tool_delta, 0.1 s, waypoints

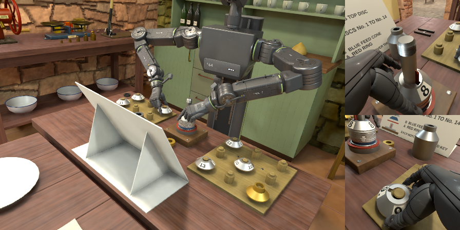R 0 552 1164, 49 85 -21, -39 0 -92, 44, tips 12 2 105, 13 80 106, 6 36 60, -8 34 54, -18 33 48. L 106 490 965, -17 85 50, 95 0 31, 55, tips 12 7 104, 12 -85 105, 5 -37 56, -9 -35 49, -18 -34 44. Base. Camera 1346, 3 45 89, 100 -8 0

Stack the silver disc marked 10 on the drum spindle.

R507501490501500499485t500509501i500488502m500500498r500500499l500500500 L489501471500501501502t500503499i500498500m500500505r500500504l500501502 B500500500
